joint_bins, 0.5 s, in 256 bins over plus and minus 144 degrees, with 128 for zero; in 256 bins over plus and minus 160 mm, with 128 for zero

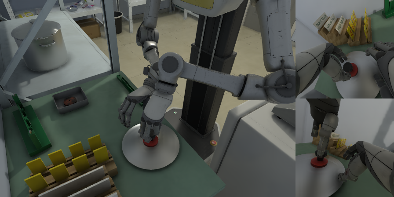R joints 18 0 -64 78 -52 -54 101, 550 168 887, 47 34 -81, 87 -7 48, 60, tips 12 13 134, 25 90 136, 6 89 135, -11 90 131. L joints 19 42 -48 119 6 -91 83, 547 255 921, 0 -2 -100, -90 -43 1, 47, tips 13 -19 134, 25 -82 136, 7 -82 135, -11 -43 71. Torso joints 865. Base. Camera 841 613 1476, -46 -59 -66, -78 62 0

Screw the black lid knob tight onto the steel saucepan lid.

128 128 128 128 128 128 128 166 128 128 128 128 128 128 128 128 128 128 128 128 128 124 129 125 125 123 133 114 128 128 128 128 128 128 128 128 128 128 128 128 128 128 128 128
